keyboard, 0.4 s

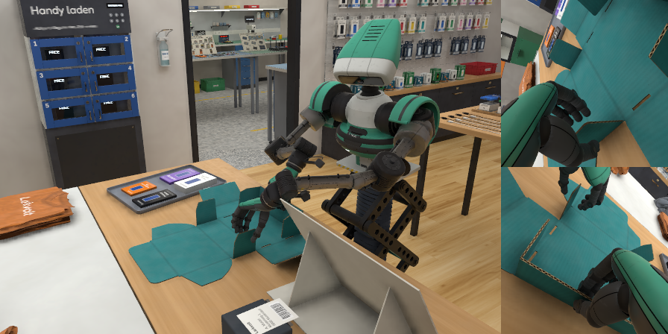R 98 645 1307, 0 100 -3, -85 -2 -52, 0, tips 14 33 124, 20 45 123, 5 46 122, -12 46 120, -27 49 109. L -16 639 1118, -32 93 -19, 53 1 -85, 36, tips 15 -21 124, 21 -72 125, 4 -72 125, -13 -73 122, -28 -75 109. Base. Camera 706, -1 35 94, 100 2 0

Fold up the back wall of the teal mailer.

L> a14 f2 s9 k1 j2
